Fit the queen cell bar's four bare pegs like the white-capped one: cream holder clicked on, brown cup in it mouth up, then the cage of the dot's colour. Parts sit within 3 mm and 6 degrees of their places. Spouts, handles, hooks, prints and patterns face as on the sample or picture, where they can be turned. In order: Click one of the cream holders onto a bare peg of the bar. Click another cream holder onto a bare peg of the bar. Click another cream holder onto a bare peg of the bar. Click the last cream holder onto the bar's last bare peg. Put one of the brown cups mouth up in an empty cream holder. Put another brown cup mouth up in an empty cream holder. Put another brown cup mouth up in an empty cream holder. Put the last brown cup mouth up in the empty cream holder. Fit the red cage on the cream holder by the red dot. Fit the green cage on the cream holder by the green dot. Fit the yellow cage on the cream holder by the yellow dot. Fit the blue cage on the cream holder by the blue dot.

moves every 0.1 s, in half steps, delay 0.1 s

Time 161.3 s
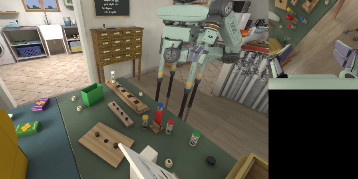C532 R578559403471594480514524596120e655561449

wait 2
R498500496498500501500
R493498490497500504500
R487498484496502505500e498498496
R484498477495502507500e498492501
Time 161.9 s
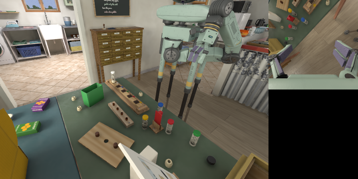C532 R577559401469593479514526596120e655562449

R479496473491502509500e501498502
R475494465489502510500e498496496
R472492458487502514500e497500495
R469490453485502514500e499498498
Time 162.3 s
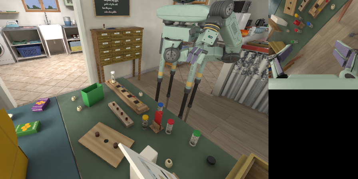C532 R573558395463589474514532594120e655560448

R467488445481504516500e499498498
R466484439479504515500e499494498
R464482435475504517500e498498496
R463480429472502516500e500502496
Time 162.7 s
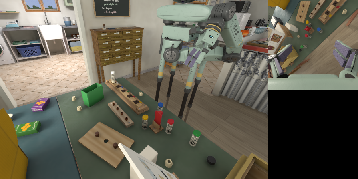C532 R566555383453581464511546588120e654559447

R465476423469504518500e497500495
R467472418466504517500e498496496
R471468418464504517500e497498495
R472464415459504517500e498498496
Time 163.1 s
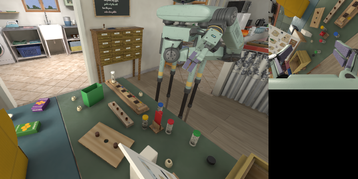C532 R558550367443565450507565576120e653559446

R476462418455504514500e499498498
R479458421455504512500e498494496
R482454421449504510500e497496495
R485454427446504510500e497498495
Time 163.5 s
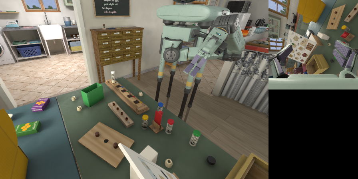C532 R553542350436541435502585552120e653557444

R489454436446504508500e498498496
R492450441442504505500e498494496
R493452452441504503500e495490494
R494454462438506503500e495490494
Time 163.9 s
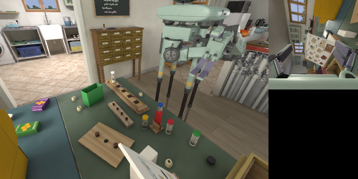C532 R551531335432507427499600510120e651556442

R496458475437506501500e498496496
R498462487436506497500
R504468494429504489500
R512480492421500478500e492500484
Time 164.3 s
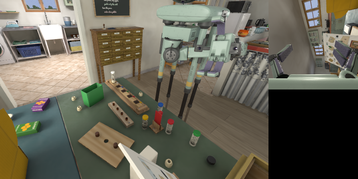C532 R550524332429479433501595469120e651554442

R503490501410498465500e489498479
R467486528399502453500e482492469
R426480558395510448500e474488459
R403484579394514447500e470486455
